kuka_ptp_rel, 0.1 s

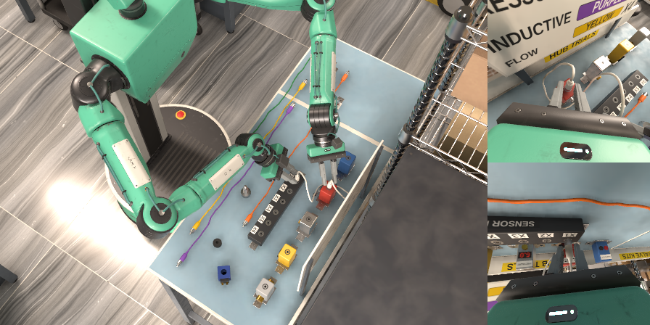R joints 74 29 -98 108 27 -65 78, 628 -25 61, 67 21 -72, -30 95 -1, 21. L joints 82 27 -99 86 64 -33 27, 735 3 107, 50 -52 -69, -72 -70 0, 21. Torso joints 628. Base. Camera 953 -734 1759, -26 35 -90, 84 55 -3

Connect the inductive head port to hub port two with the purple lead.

R: PTP_REL {A1 0.23, A2 0.18, A3 -0.03, A4 0.42, A5 0.41, A6 -0.18, A7 -0.31}
L: PTP_REL {A1 0.14, A2 0.35, A3 0.06, A4 0.52, A5 -0.06, A6 -0.18, A7 0.15}
